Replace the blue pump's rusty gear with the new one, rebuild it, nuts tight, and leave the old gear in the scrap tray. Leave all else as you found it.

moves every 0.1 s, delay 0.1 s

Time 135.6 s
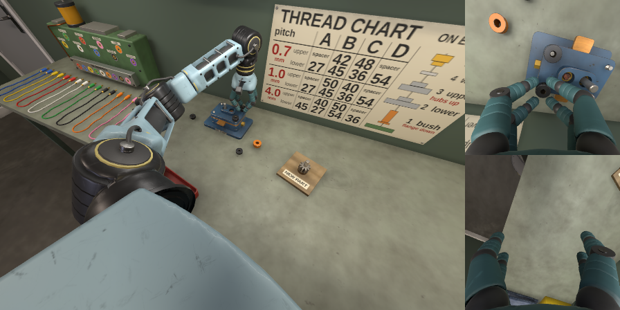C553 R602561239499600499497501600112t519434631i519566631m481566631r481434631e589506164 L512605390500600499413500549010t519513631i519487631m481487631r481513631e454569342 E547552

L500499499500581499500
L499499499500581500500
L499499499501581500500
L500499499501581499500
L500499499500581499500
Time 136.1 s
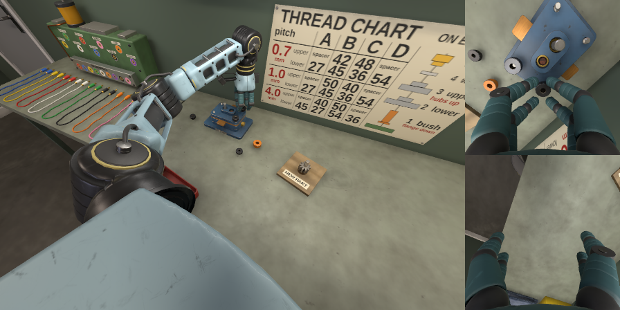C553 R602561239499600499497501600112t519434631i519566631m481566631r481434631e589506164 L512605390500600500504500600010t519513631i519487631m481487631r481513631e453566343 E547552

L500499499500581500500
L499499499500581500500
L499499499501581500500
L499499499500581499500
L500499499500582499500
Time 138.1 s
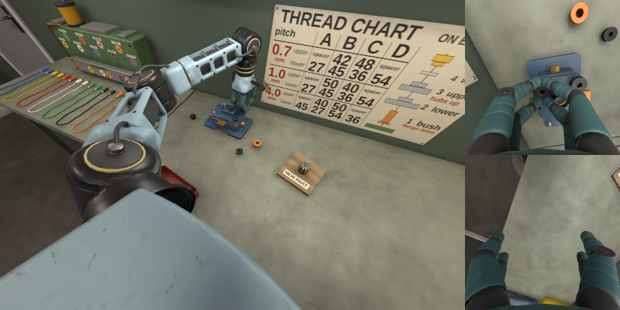C553 R602561239499600499497501600112t519434631i519566631m481566631r481434631e589506164 L512606390500600500435500424000t519506632i519492631m481494632r481507632e452561343 E547552

Lt500490495i500514493m500514493r500484492
L500499498500496500500t500488494i500517492m500517491r500481491
L500499498500475500500
L500499498500451500500
L500499498500432500500i500515492
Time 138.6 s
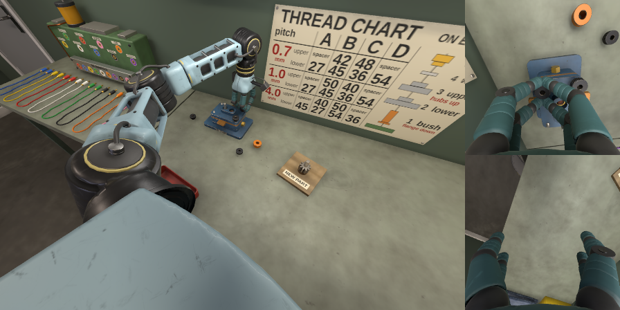C553 R602561239499600499497501600112t519434631i519566631m481566631r481434631e589506164 L512606390500600500451500413000t519504631i519494631m481495631r481506631e452562343 E547552

L500499498500423500500
L500499498500419500500
L501499498500419500500
L501499498500419500500
L500499499500419500500
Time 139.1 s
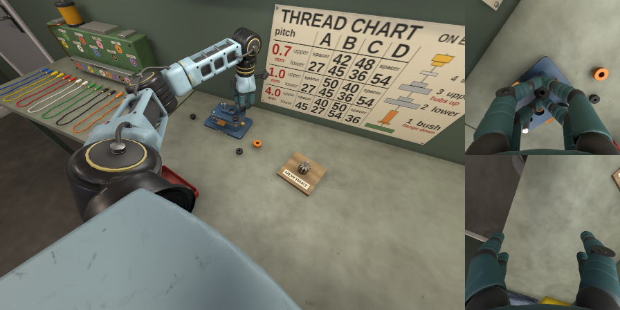C553 R602561239499600499497501600112t519434631i519566631m481566631r481434631e589506164 L512606390500600499553499415000t519504631i519493631m481494631r481505631e452563343 E547552

L500499499500418500500
L500499499500418500500e503507499
L500499499500418501500
L500500498500419501500
L500500498500419501500
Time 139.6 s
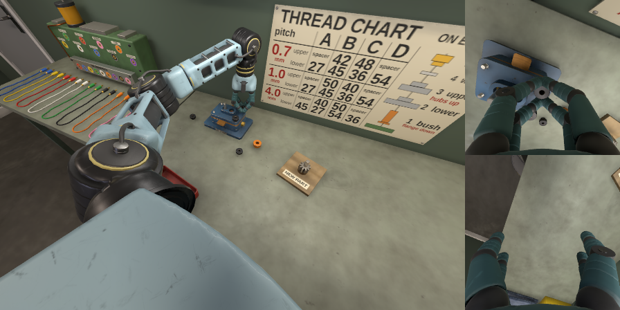C553 R602561239499600499497501600112t519434631i519566631m481566631r481434631e589506164 L512606390500600499600500509000t519504631i519494631m481494631r481505631e453565343 E547552

L500499498500419500500
L500499498500418500500
L500499498500418500500
L500499498500418501500
L500500498500419500500
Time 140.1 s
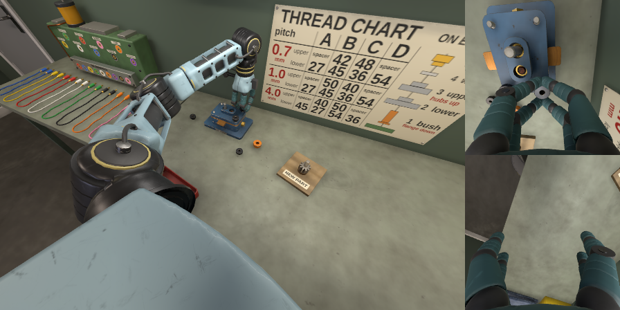C553 R602561239499600499497501600112t519434631i519566631m481566631r481434631e589506164 L512606390500600500547500588000t519504631i519494630m481494631r481505631e453566342 E547552

L500500498500419500500
L500500498500419500500
L500499498500418500500
L500500498499418500500
L500500498499419500500
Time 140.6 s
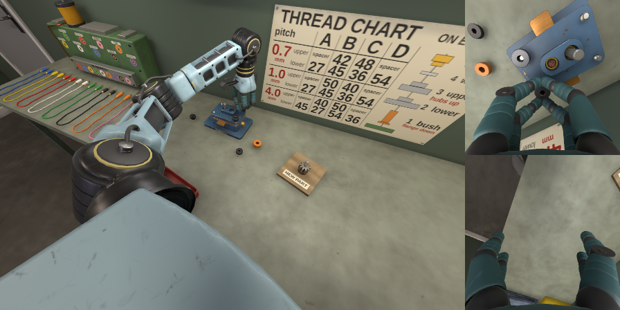C553 R602561239499600499497501600112t519434631i519566631m481566631r481434631e589506164 L512606390500600500433500575000t519504631i519494630m481495631r481505631e454568342 E547552

L500499499500419500500
L500499498500419500500t499494497i500510495m500511494r500489494
L500499498500422500500t499502499i500501499m500501498r500499498e506510498
L500500498500443500500t500508500i500494500m500493500r500507499
L500500499500467500500i500494501r500507500
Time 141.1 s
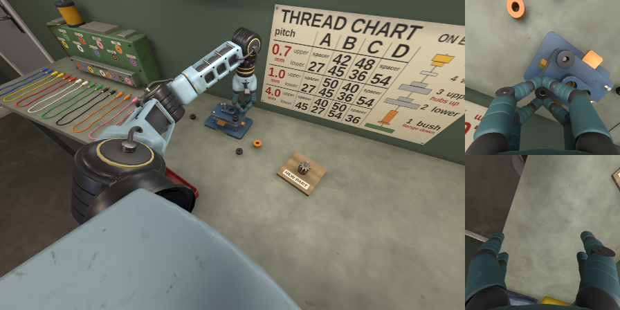C553 R602561239499600499497501600112t519434631i519566631m481566631r481434631e589506164 L512606390500600500402500480000t519508630i519492630m481493631r481507631e455571341 E547552

Lt500506501r500507501
Lm500497500
Lr500502500
Li500499500m500499500
L500498499500500500500
L500495499r500499500
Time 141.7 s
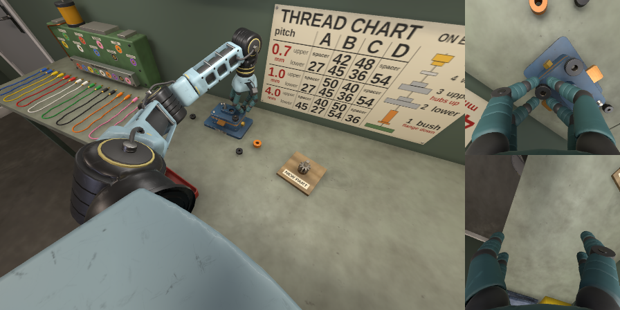C553 R602561239499600499497501600112t519434631i519566631m481566631r481434631e589506164 L512606390500600500405500468010t519513631i519487631m481487631r481514631e456572341 E547552

L499492498
L499491499
L499491499500504500500t500505500i500494500m500494500r500506500
L501490499500522500500t500511500i500488500m500488500r500512500
L503490500500544500500
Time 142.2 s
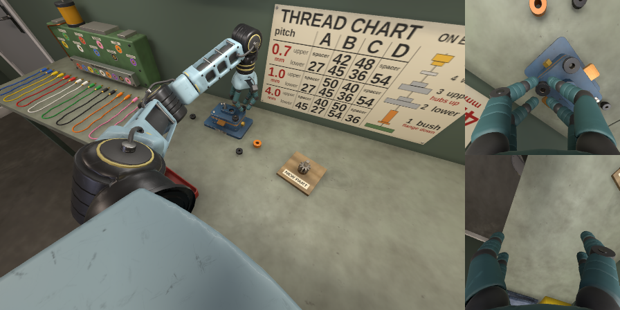C553 R602561239499600499497501600112t519434631i519566631m481566631r481434631e589506164 L512603390500600500404500474019t519518631i519482631m481482631r481518631e456570342 E547552

L505491500500561500500r500507500e502485504
L507494501500570500500
L508497501500573500500
L508500502500574500500
L507503501500574500500
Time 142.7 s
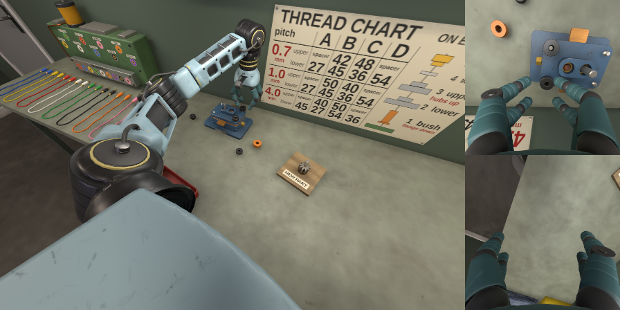C553 R602561239499600499497501600112t519434631i519566631m481566631r481434631e589506164 L515601390500600499419500559033t519524631i519475631m481475631r481524631e458566343 E547552

L506507501500570499500
L504511500501552499500
L502514499501531499500t500494500i500505500m500505500r500494500
L500511499501514500500
Lt500494500i500506500
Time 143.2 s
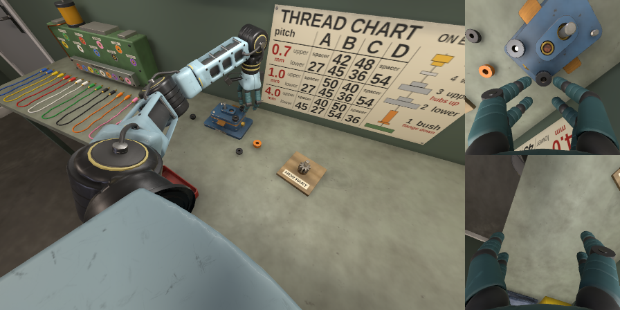C553 R602561239499600499497501600112t519434631i519566631m481566631r481434631e589506164 L516605391500600500472500596026t519521632i519478631m481478631r481521631e458566343 E547552

Lt500500499i500506500m500505500r500494500
Li500506500m500504500r500494500
Li500500499m500504501r500494500
Li500499499m500504500r500494500
Lt500501500m500505500r500494500
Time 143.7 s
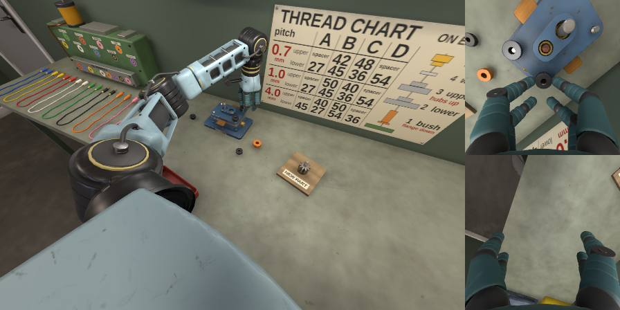C553 R602561239499600499497501600112t519434631i519566631m481566631r481434631e589506164 L516606391500600500474500596024t519521631i519481631m481484631r481513631e458566343 E547552

Lm500506500r500494500
Lm500505500r500494500
Lm500505500r500495500
Lm500505500
Lm500505500
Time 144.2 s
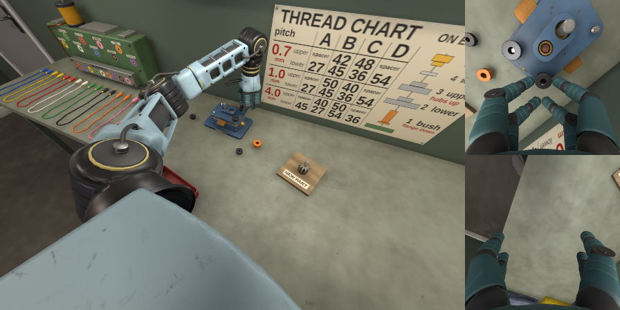C553 R602561239499600499497501600112t519434631i519566631m481566631r481434631e589506164 L516606391500600500474500596026t519522631i519480631m481491631r481506632e458566343 E547552

Lt500498499i500503499m500504498r500496498
Lt500493498i500511497m500510495r500488494
Lt500496500i500504500m500504499r500498499
Lt500499500i500503500m500506498r500494498
Lt500494498i500510496m500513494r500487494
Lt500489496i500518493m500519490r500480489
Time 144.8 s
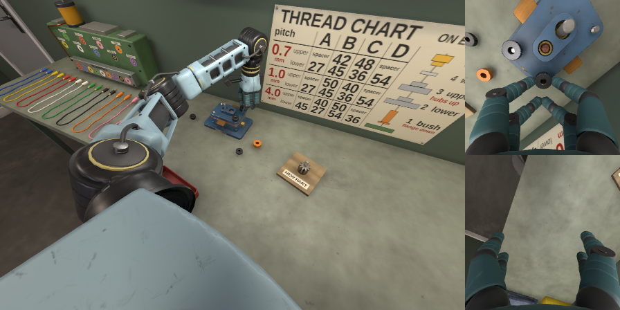C553 R602561239499600499497501600112t519434631i519566631m481566631r481434631e589506164 L516606391500600500474500596023t519521631i519482631m481493631r481505631e458566343 E547552

Lt500489496i500518492m500520489
L500500499500498500500t500489497i500518493r500480489
L499499501500488500500
L498499502500477500500
L497499504500468500500t500489496
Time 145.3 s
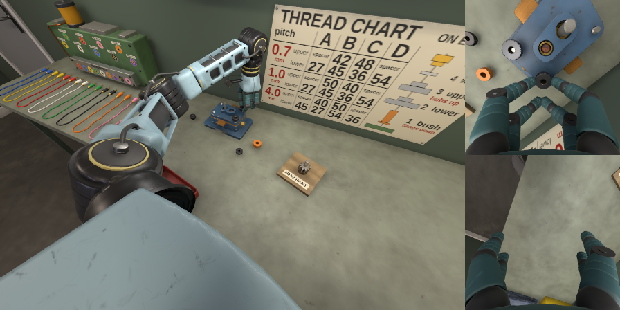C553 R602561239499600499497501600112t519434631i519566631m481566631r481434631e589506164 L516606391500600500471500596020t519520630i519483630m481494631r481504631e458566343 E547552

L497500504500464500500
L496500504500462500500
L495499503500462500500
L495499503500462500500
L495499502500464500500
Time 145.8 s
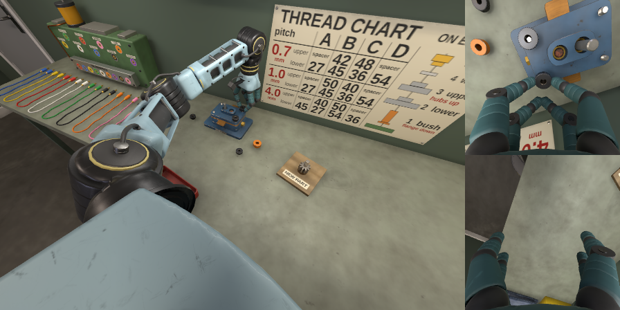C553 R602561239499600499497501600112t519434631i519566631m481566631r481434631e589506164 L515606393500600500427500568020t519519630i519483630m481494631r481504631e459567343 E547552

L496497501500473500500
L497496500
hold
L499496499
hold
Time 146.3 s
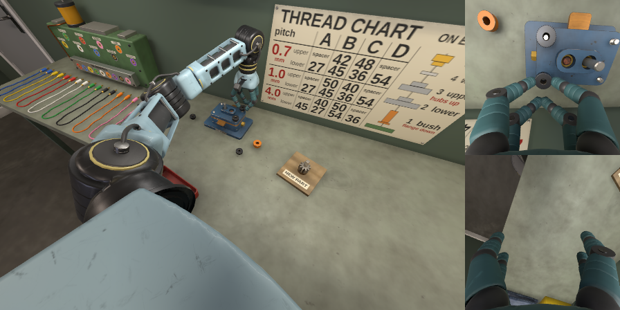C553 R602561239499600499497501600112t519434631i519566631m481566631r481434631e589506164 L514606394500600500411500545020t519519630i519483630m481494631r481504631e459567343 E547552

hold
hold
hold
L500496499
L499491498500504500500
L496486492500521500500
